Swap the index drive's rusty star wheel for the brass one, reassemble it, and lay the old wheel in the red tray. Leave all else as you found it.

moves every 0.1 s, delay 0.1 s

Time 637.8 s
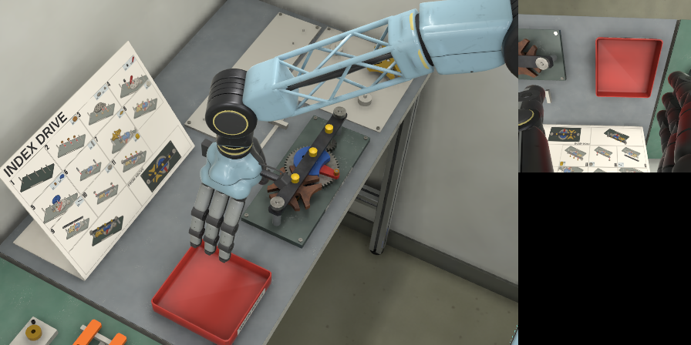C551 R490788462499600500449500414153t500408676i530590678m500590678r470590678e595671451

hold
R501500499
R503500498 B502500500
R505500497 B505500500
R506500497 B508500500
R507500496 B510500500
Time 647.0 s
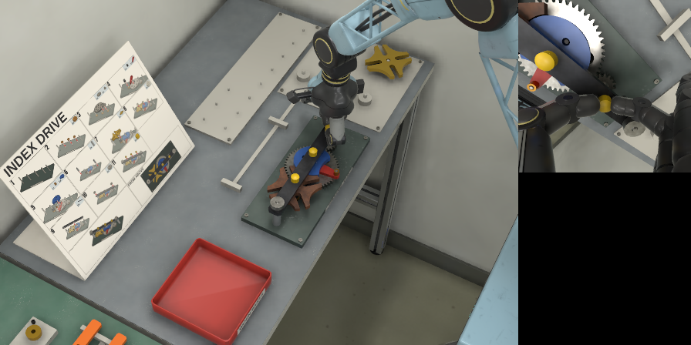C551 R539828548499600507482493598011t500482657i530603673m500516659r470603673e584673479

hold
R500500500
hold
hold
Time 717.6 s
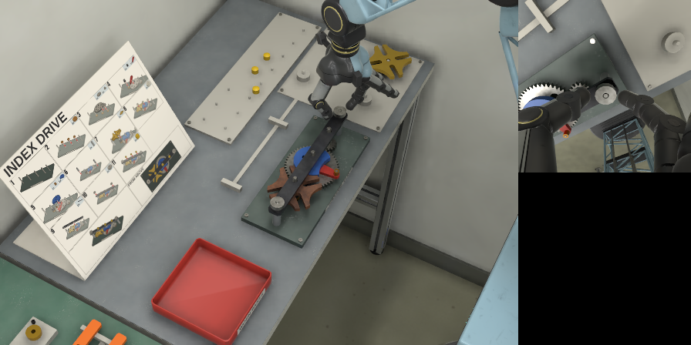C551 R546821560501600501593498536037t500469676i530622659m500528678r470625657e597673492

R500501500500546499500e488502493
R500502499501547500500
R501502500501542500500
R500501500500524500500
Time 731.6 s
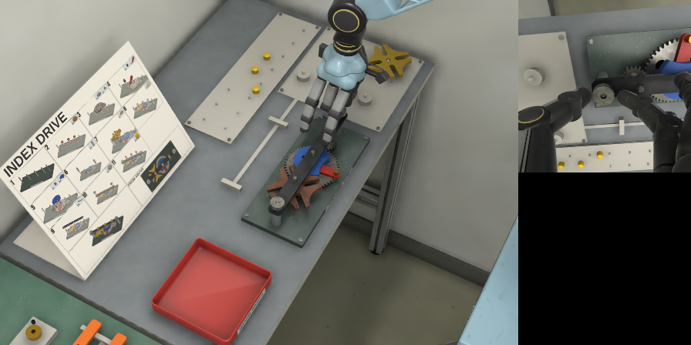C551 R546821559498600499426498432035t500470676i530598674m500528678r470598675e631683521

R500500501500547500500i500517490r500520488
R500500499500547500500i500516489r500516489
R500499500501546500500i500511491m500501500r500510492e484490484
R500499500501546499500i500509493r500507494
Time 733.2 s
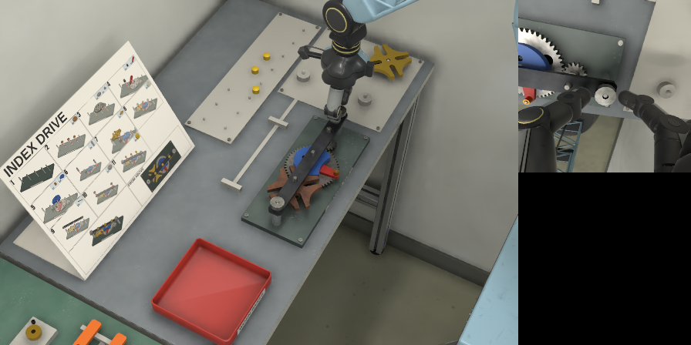C551 R546821560501600501547498588036t500470676i530625657m500529678r470621660e604673497

R499500500500546500500
R499499500500547499500
R500500500501547499500e487501491
R500500499501546499500
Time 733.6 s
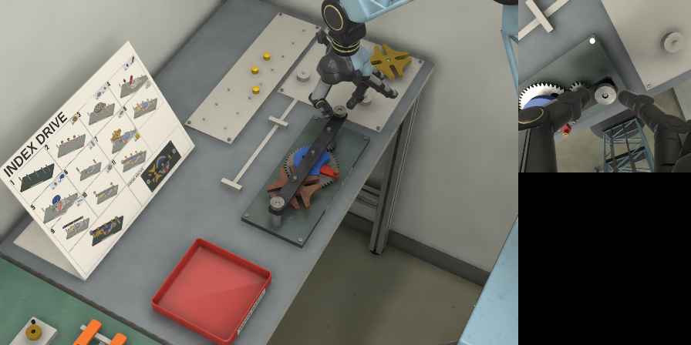C551 R546821560502600501593498536036t500470676i530625657m500529678r470621660e597673493

R501500500500546500500
R500501500500547500500
R500503500500542500500
R500502500500525500500
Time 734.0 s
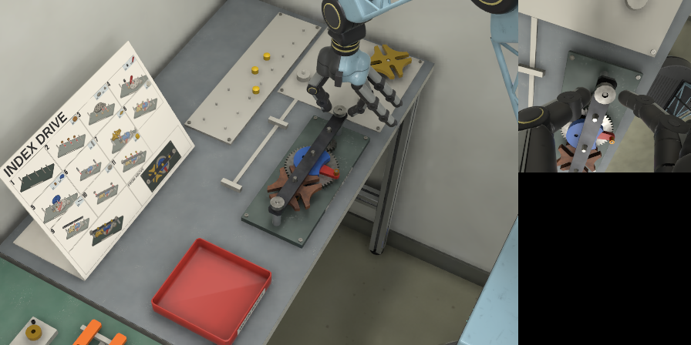C551 R546821560501600499592498460036t500470676i530625657m500529678r470621660e591674488

hold
R500499500
hold
Rt500502500m500498500r500503497
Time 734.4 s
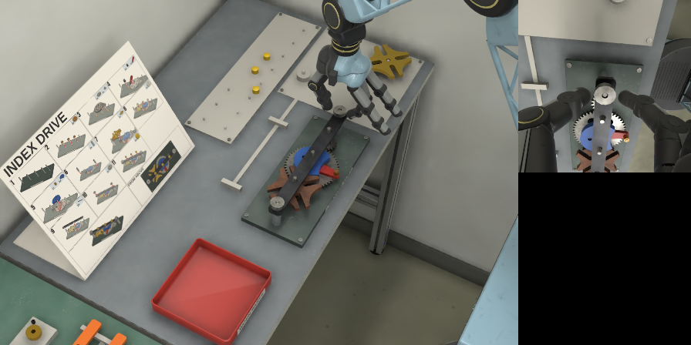C551 R546821560501600499588498453036t500470676i530625657m500529678r470621660e590674488

R500501500t500505500m500495500
R500502500t500505500
R500502500t500505500m500495500
Rt500505500m500495500
Rt500505500m500501500
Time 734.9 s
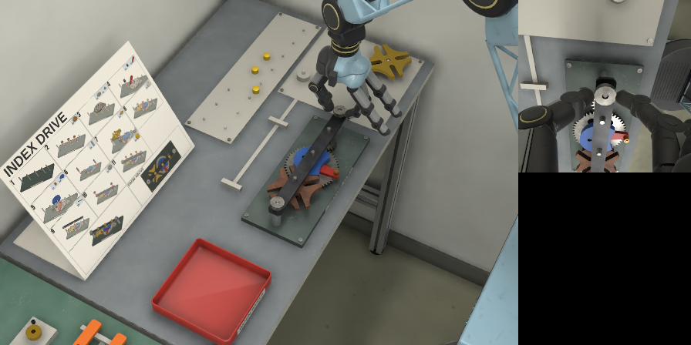C551 R546822560501600499589498454027t500474676i530625657m500524678r470620661e590674488

R500500500500495500500t500502499m500497499
R500500500500477500500t500505498i500496503m500491497r500502498
R501500500500460500500t500508497i500493506m500485495r500498502e513498509
R501500500500453500500t500509497i500493506m500484495r500494505
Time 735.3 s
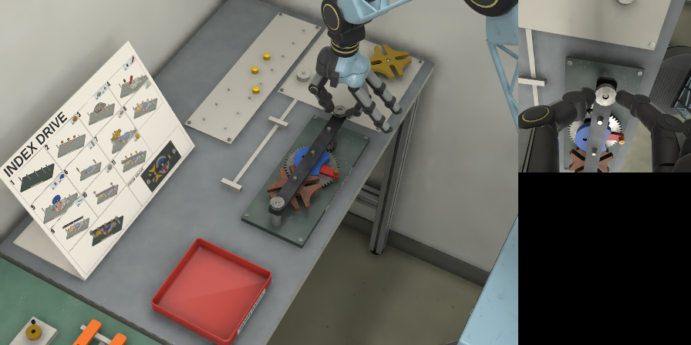C551 R546822560502600499595498468025t500476676i530623658m500524678r470620661e591674489

R500500500500453500500i500492506r500493506
R500500500500454500500t500509497i500492506r500492506
R500500500500454500500i500492506r500494504
R500500501499453501500i500492505r500495503e517500512
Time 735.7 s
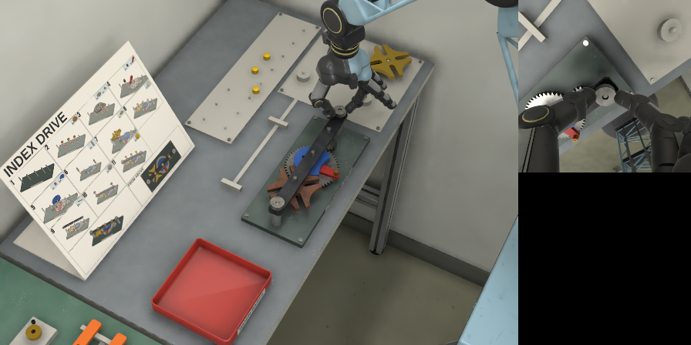C551 R546822559502600501593498538023t500477676i530614666m500523678r470612667e596673493

R499500501499453501500i500492505
R499500501500454500500i500493504r500495503
R499500500500454500500i500493504r500494503e516500512
R499500500499453500500
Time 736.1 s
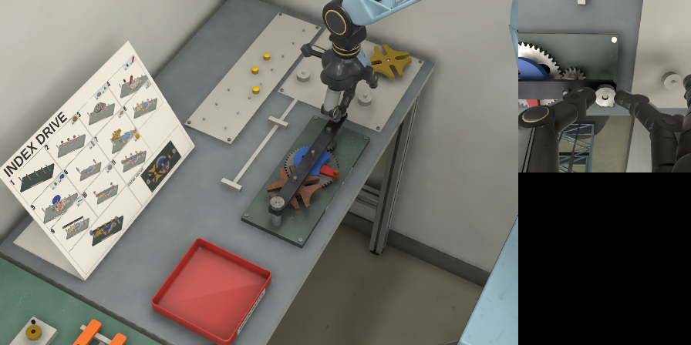C551 R546822560501600502545498589023t500477676i530605672m500523678r470607671e603673497

R499500500499453501500i500495502r500495502
R499500500499454501500r500495502
R499500500499454500500i500497501r500494503
R498500500499453500500i500496501r500495502e517505514
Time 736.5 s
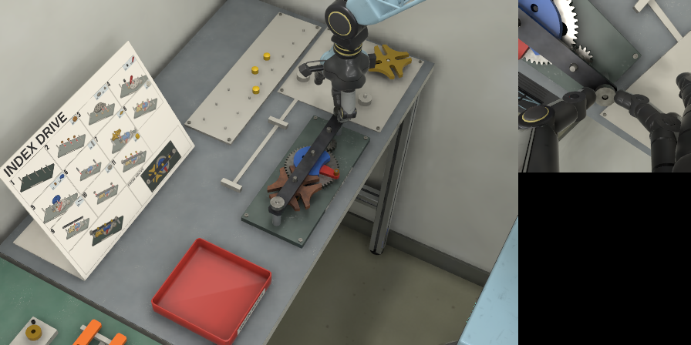C551 R546822560500600502476498597023t500477676i530598675m500522678r470599674e610674502

R498500499499453501500
R499500499499454501500
R499500499499454500500
R499501499500453500500e518508518
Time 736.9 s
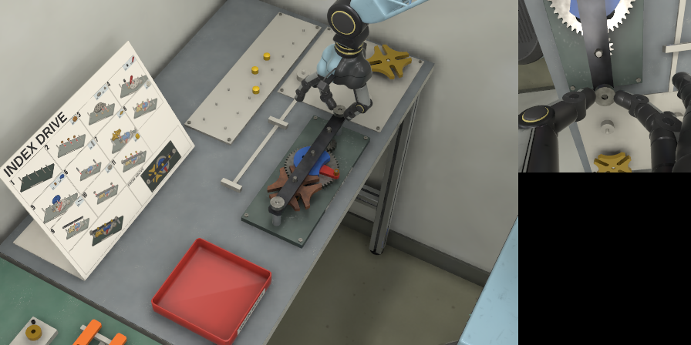C551 R546822560498600501418498557023t500476676i530594676m500522678r470594676e617676508

R499501499499453500500
R499501499499454500500
R499501499499454500500
R499501499499453500500
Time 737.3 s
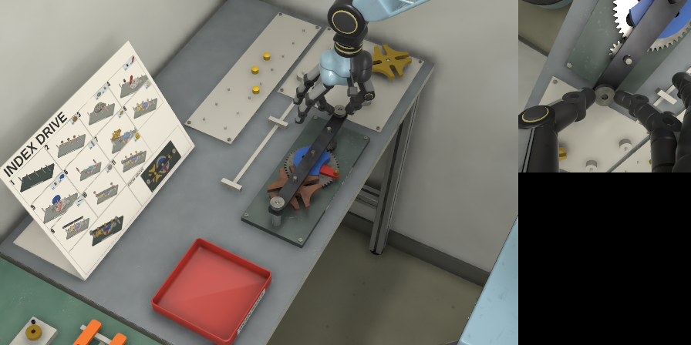C551 R546822560498600500401498489023t500476676i530594676m500522678r470594676e625679515

R500501499499453500500e519514519
R500501499499454500500
R500501499499454500500
R500501499499454500500
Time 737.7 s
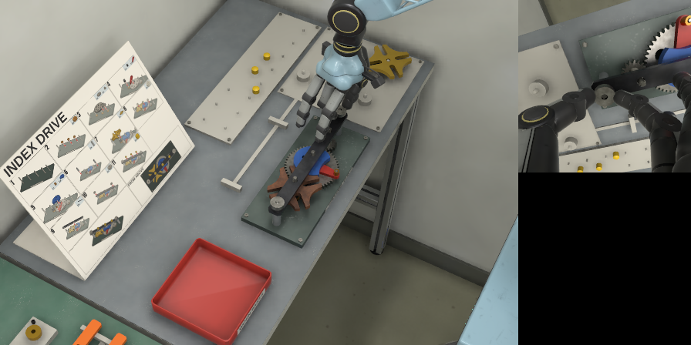C551 R546822560499600499432498427023t500476676i530594676m500522678r470594676e632685523

R500500499499454500500e517517519
R500500499500453500500
R500501499500453500500
R500501499499457500500e514518517
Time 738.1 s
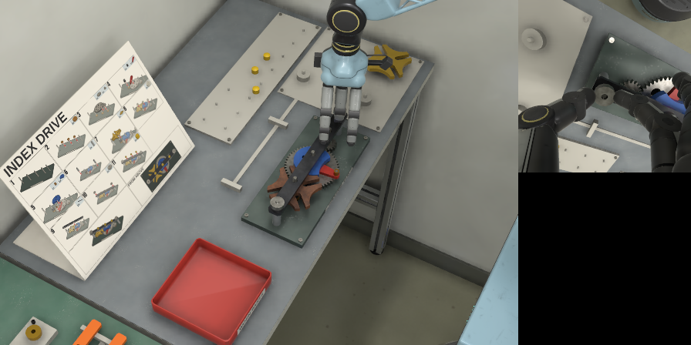C551 R546822560500600498497498400023t500476676i530594676m500522678r470594676e639692531

R500500500499474500500
hold
R500500499500499500500
hold
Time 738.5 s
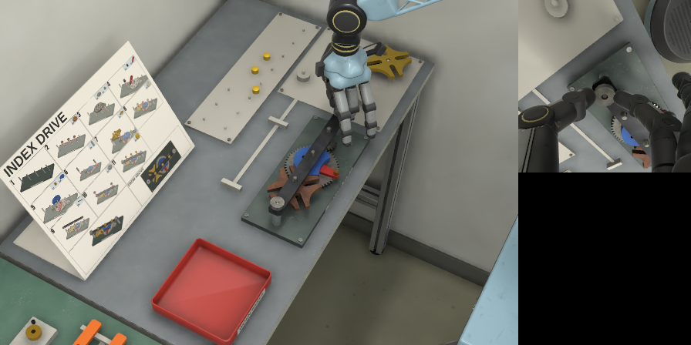C551 R546822560501600498538498407023t500476676i530594676m500522678r470594676e643697535

hold
R500492500
R499484501500503500500
R497482509500514500500
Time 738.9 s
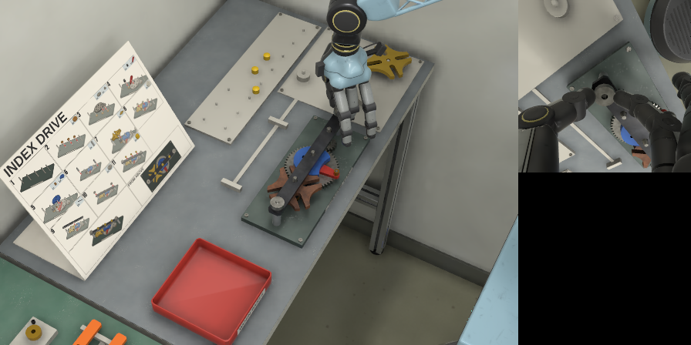C551 R546821560501600498538498407023t500476676i530594676m500522678r470594676e643696535

R493486519500526500500
R490493526500535500500e485498497
R489498529501541500500e481500499
R489500530501543500500e479500500
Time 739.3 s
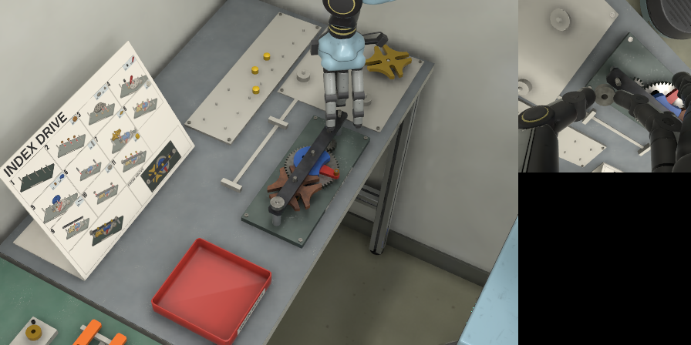C551 R543815567500600497504497400023t500476676i530594676m500522678r470594676e640693532

R489500530501543500500e478501500
R489501530501543500500e477503500
R489502529501544500500e477504501
R489503529501544500500
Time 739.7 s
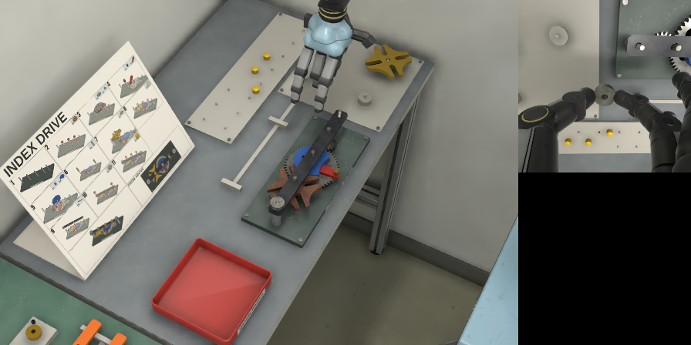C551 R538815580499600498441498419023t500476676i530594676m500522678r470594676e630694532

R490504529501543500500
R489506529501543500500
R489507529501543500500
R490508528501543500500e476512504
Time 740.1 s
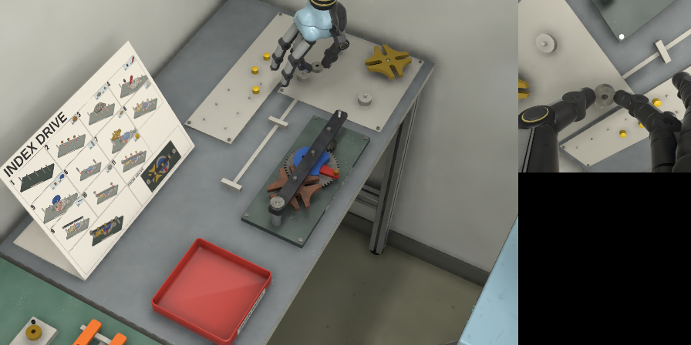C551 R533817595498600499402498482023t500476676i530594676m500522678r470594676e617699534

R490509529501542499500e477515506
R488510532501537500500
R486513536501530500500
R484515542501518500500
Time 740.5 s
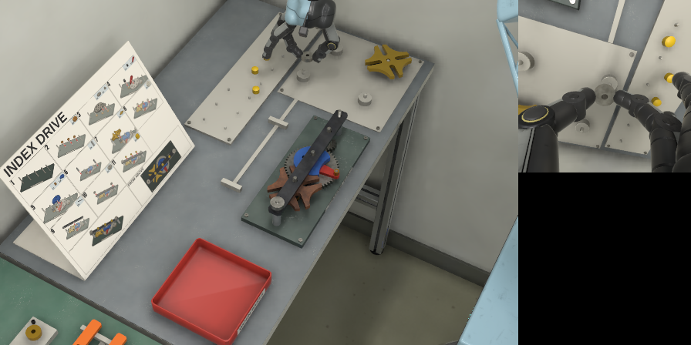C551 R529821606498600500406498535023t500476676i530594676m500522678r470594676e609704536

R482516548
R483518545
R486520539
R490522527
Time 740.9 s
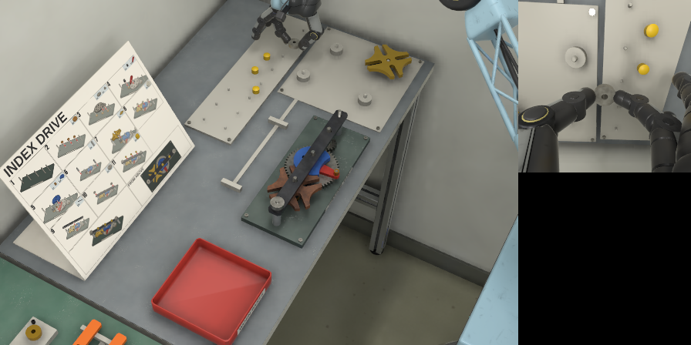C551 R521828626499600500413499550023t500476676i530594676m500522678r470594676e597724545

R494524516
R498520506
R499514502
R500507500
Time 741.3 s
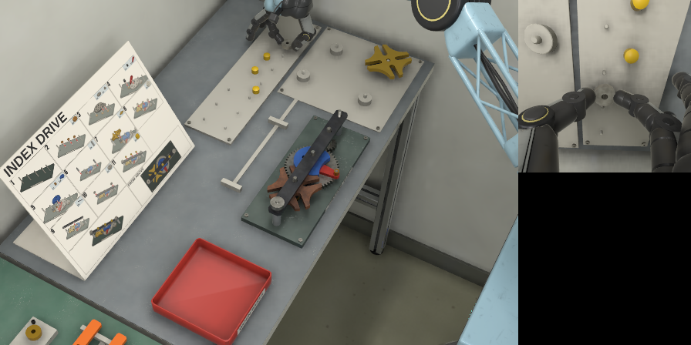C551 R518838634498600500413499550023t500476676i530594676m500522678r470594676e592738549

hold
hold
hold
R500501500t500508497m500489496
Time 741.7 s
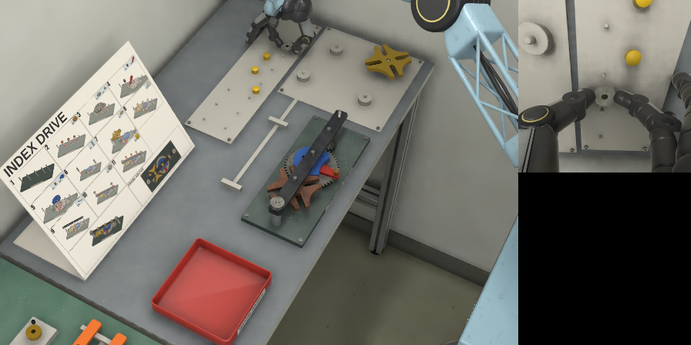C551 R518839634498600501413498549023t500476676i530594676m500522678r470594676e592738549

R500501500t500503499m500496499
Rt500499500m500501500
hold
R500502500t500499500
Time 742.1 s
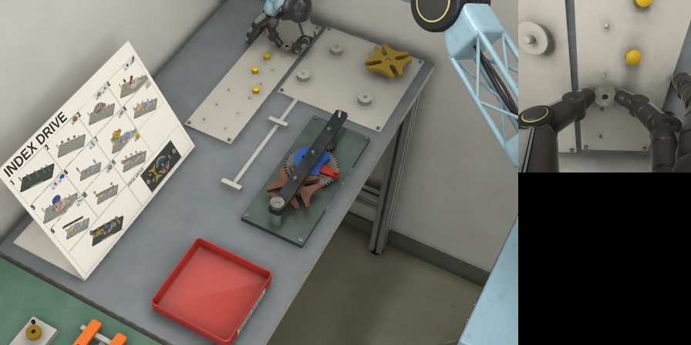C551 R518839634498600501413498549025t500475676i530594676m500523678r470594676e592738549

Rt500498500m500501500
Rt500496500i500504498m500502500r500504498
R500499500t500492500i500511495m500506500r500511494
R500489497t500487501i500519490m500509500r500520489
R500478492t500487500i500516490m500510500r500520488
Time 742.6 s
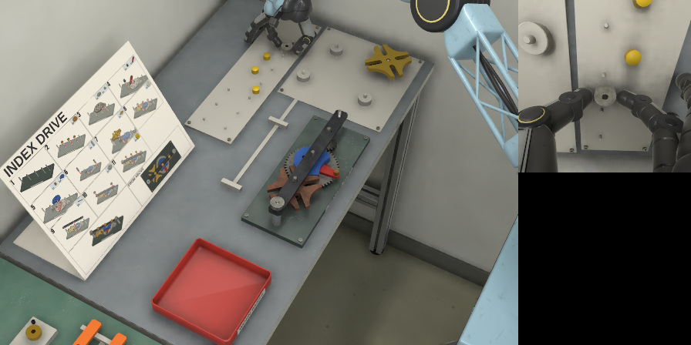C551 R518839634498600501413498549034t500471676i530601673m500527678r470601673e592738549

R499470478t500493500i500517488r500514491e511467491
R498472463t500498500i500513491m500503500r500511492
R497478450i500510493r500507494
R496484442r500505496
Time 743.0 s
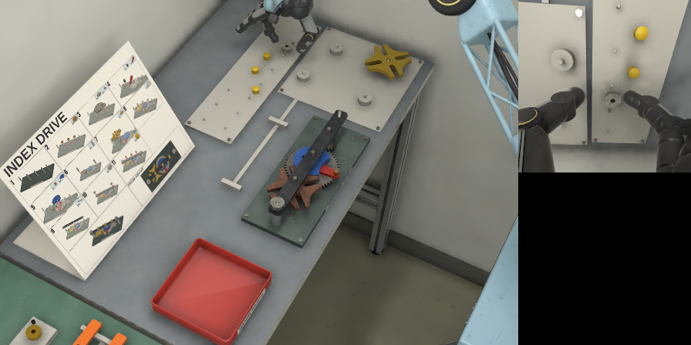C551 R518828622498600501413498549050t500462676i530622659m500535678r470621660e596725544

R496488440499502500500i500501499
R497489439499504500500
R497489439499506499500e505463472
R496488439499507499500i500502498e503467472
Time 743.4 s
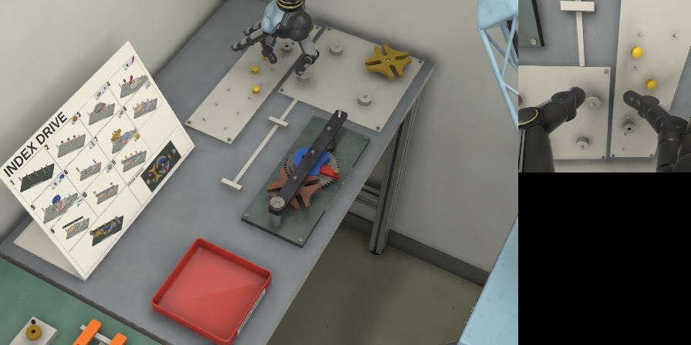C551 R516822596498600502415497553050t500462676i530623659m500535678r470624657e599704532

R495488439499508500500
R495488439499508500500r500500499
R496489439499508500500
R495490440499508500500r500501499
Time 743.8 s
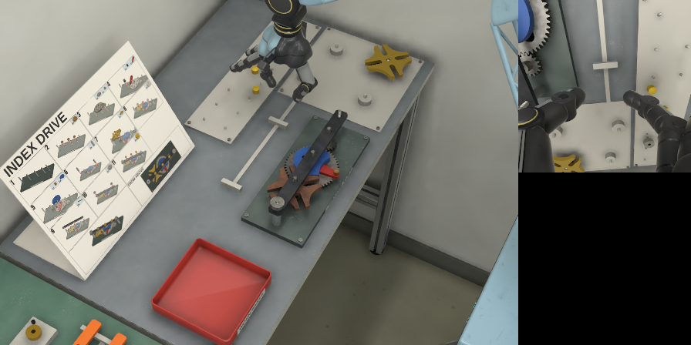C551 R514817569498600502422497562050t500462676i530623659m500535678r470623659e600689518

R496491440499507499500r500503497e499478470
R496493439499507499500r500503497e499481471
R496497439499508500500r500505496
R495499438499508500500r500503497
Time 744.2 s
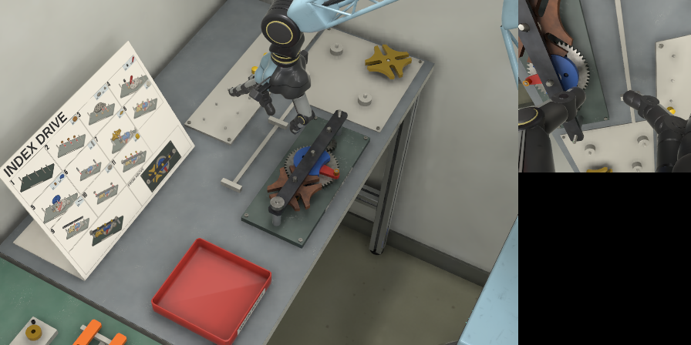C551 R512814539498600502431497572050t500462676i530623659m500535678r470620661e599676500

R495499439499507500500
R495499441499507500500r500504496
R496500445499507500500
R497500450499506499500r500505496
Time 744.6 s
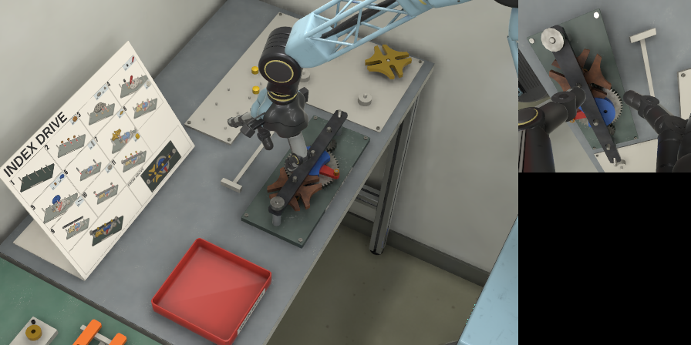C551 R510814516498600502439497579050t500462676i530623659m500535678r470620661e597672490

R497501457500504500500r500505496e497495485
R497502465500503500500e498497489
R498504474r500501499e496499492
R499505481r500501499
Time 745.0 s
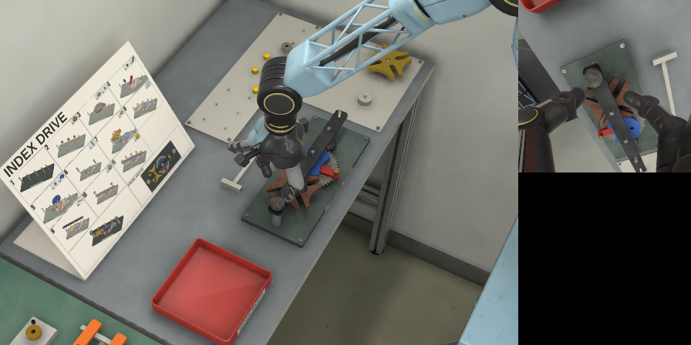C551 R509815498499600502444497583050t500462676i530623659m500535678r470624658e595669481

R499504490
hold
R500500500
hold
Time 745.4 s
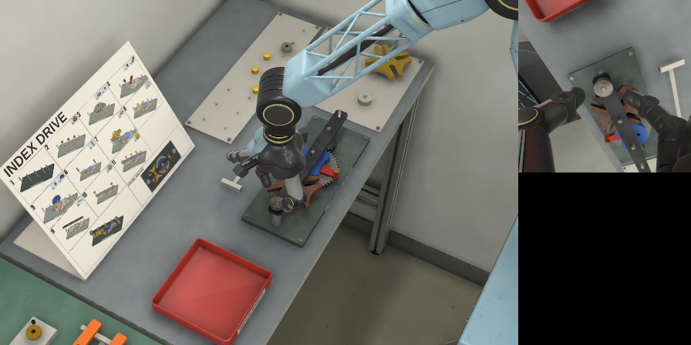C551 R509816494499600502444498583050t500462676i530623659m500535678r470623658e594669480

R500501500t500502500i500502498m500498500
R501510500t500505500m500495500
R501518500m500495500
R500519500t500505500m500495500
R500515500t500505500m500495500
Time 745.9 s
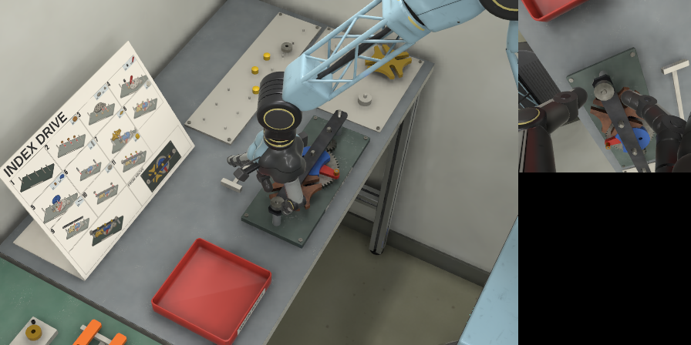C551 R509820494499600502444498583043t500466676i530622659m500532678r470623658e592670481

R501508500t500505500m500495500
R501502500t500505500m500495500
Rt500505500m500495500
Rt500505500m500495500
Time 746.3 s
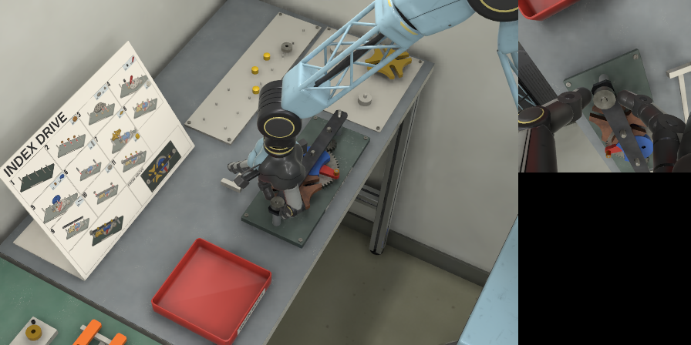C551 R509824494499600502444498583030t500472676i530622660m500525678r470623658e590672482

Rt500505500m500495500
Rt500501500m500499500
Rt500507498i500501499m500488496r500499500
Rt500514494i500498502m500477490r500496503
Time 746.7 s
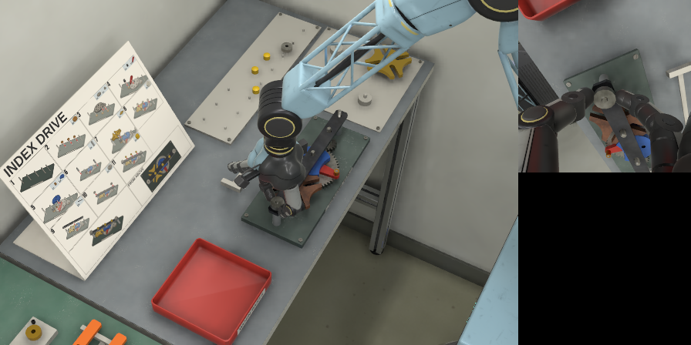C551 R509824494499600502444498583025t500475676i530622660m500523679r470623658e590672482

Rt500520491i500494505m500468485r500493506
R500500500500499500500t500520492i500492506r500494505
R500499500500496500500t500520492i500492506r500495504
R500499500500491500500i500494504m500469486r500495503
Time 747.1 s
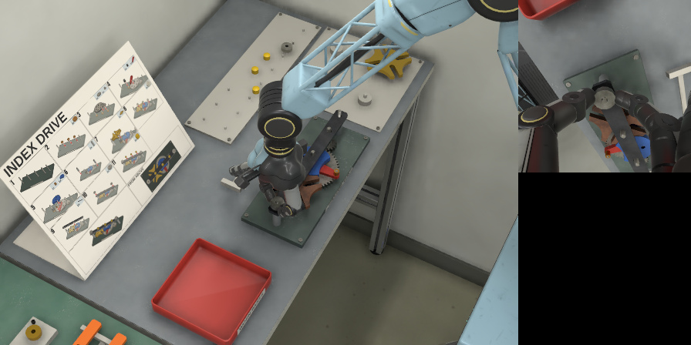C551 R509824494499600502442498582022t500476675i530613667m500521678r470614666e590672482

R500499500499486500500i500498501r500496503
R500499500499482500500r500497502
R500499500500474500500i500502498r500495503
R500499500500466500500r500498501
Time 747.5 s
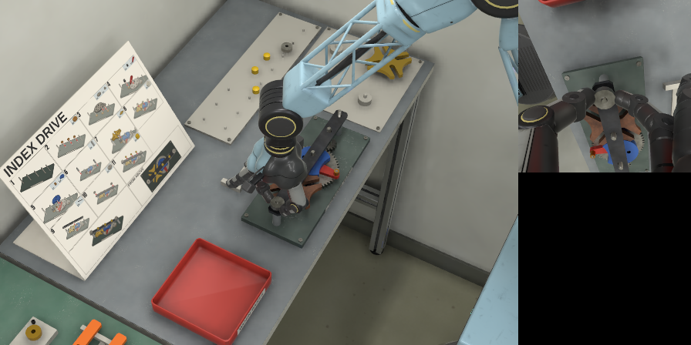C551 R509824494498600502421498561021t500476675i530603673m500521678r470608670e591673486

R500500501499460500500r500498501e508506522
R500500501499456500500r500497502
R500499501500469500500
R500499500500488500500
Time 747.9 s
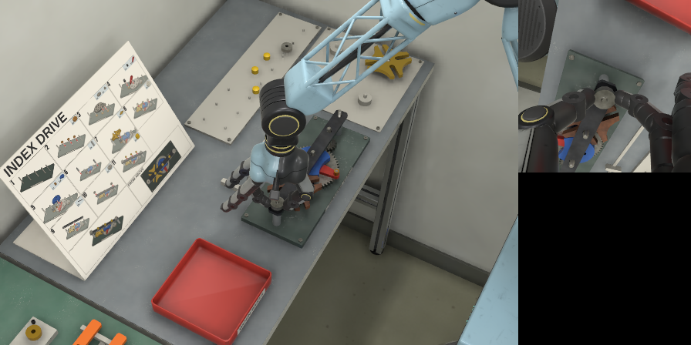C551 R509824494498600500401498511021t500476675i530602674m500521678r470605672e594674493

hold
Rr500501499
Rt500517494i500506497m500474489r500501499
R499499501500502500500t500507498i500502499m500488496
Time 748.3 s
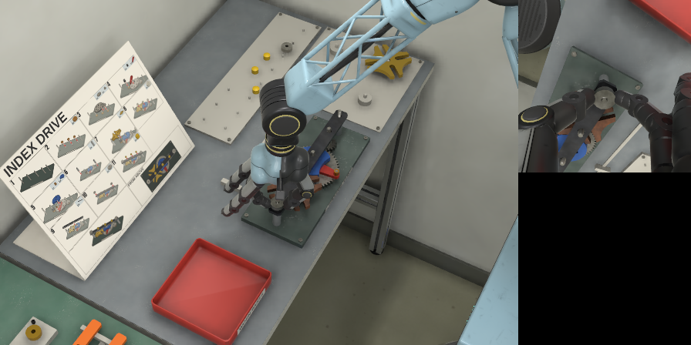C551 R509824494498600500400498507021t500476675i530602674m500521678r470603673e594675494

R500498501500505500500t500499500i500499500m500500501r500500501
R500497500500510500500m500501500
R500497500500517499500i500498501
R500496500500529499500t500500499m500500499
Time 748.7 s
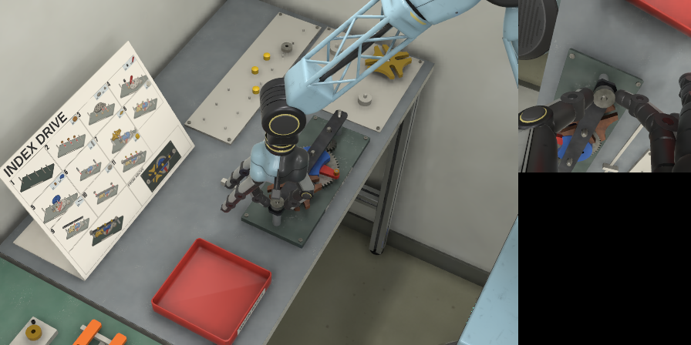C551 R509823494498600500402498518026t500474676i530602674m500523679r470604673e594674492

R500495500500541500500t500498499i500505498m500502499r500504498e497493482
R500494499501546500500t500496499i500508495m500505499r500508495e497493480
R500497499501546500500t500495500i500513491m500506500r500513490
R499499499501546500500t500497501i500508495m500504501r500512491
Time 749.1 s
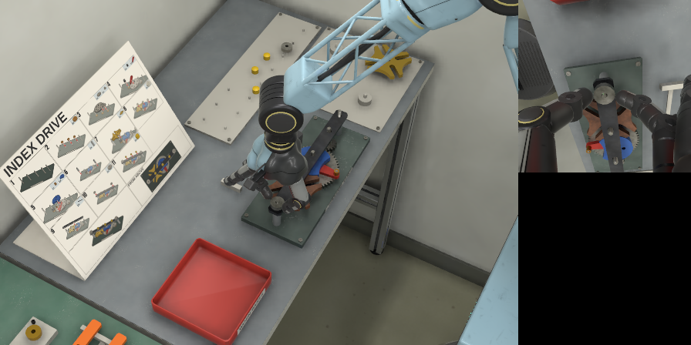C551 R509822494499600501430498572032t500471675i530607671m500526677r470609670e592672485

R500500500500546500500t500499501i500513490r500509493
R500500500500546500500
R500500500501545500500i500509492m500499500
R500499499501545500500i500506495r500505496e494498486
